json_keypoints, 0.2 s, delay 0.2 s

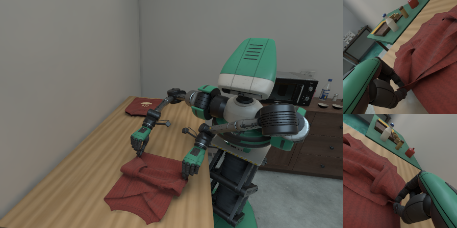R 460 -329 859, 32 9 -94, 91 23 33, 0, tips 16 40 123, 17 54 124, 6 45 63, -10 43 56, -22 41 51. L 411 -72 849, 21 3 -98, -97 -12 -21, 0, tips 15 -41 123, 16 -56 124, 7 -45 63, -10 -43 56, -22 -41 51. Base. Camera 939 264 1434, -70 -58 -42, -66 75 4
{"right": {"points": [421.8, -339.8, 972.3, 451.0, -331.3, 855.8, 469.2, -326.6, 862.5], "thumb": [15.5, 39.7, 122.6], "index": [16.5, 54.1, 123.9], "middle": [6.5, 44.9, 62.6], "ring": [-10.4, 42.8, 56.0], "little": [-21.7, 41.4, 51.3]}, "left": {"points": [385.9, -76.2, 966.3, 400.8, -73.3, 846.9, 420.2, -70.9, 851.0], "thumb": [15.5, -40.5, 123.2], "index": [16.2, -55.7, 124.2], "middle": [6.6, -44.6, 62.8], "ring": [-10.1, -42.7, 55.7], "little": [-21.8, -41.4, 51.1]}, "base": [0.0, 0.0, 0.000]}

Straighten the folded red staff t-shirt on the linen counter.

{"right": {"points": [417.4, -341.0, 966.2, 447.5, -332.0, 849.9, 465.7, -327.5, 856.7], "thumb": [16.0, 45.8, 120.5], "index": [17.0, 48.9, 121.6], "middle": [6.4, 44.8, 63.2], "ring": [-10.2, 42.5, 56.0], "little": [-21.3, 41.5, 51.3]}, "left": {"points": [382.6, -76.7, 961.9, 398.4, -74.2, 842.5, 418.1, -71.8, 846.9], "thumb": [15.5, -48.5, 120.2], "index": [17.3, -48.3, 121.6], "middle": [6.5, -44.7, 63.1], "ring": [-10.6, -42.5, 55.7], "little": [-21.2, -40.7, 51.2]}, "base": [-0.1, 0.0, 0.000]}
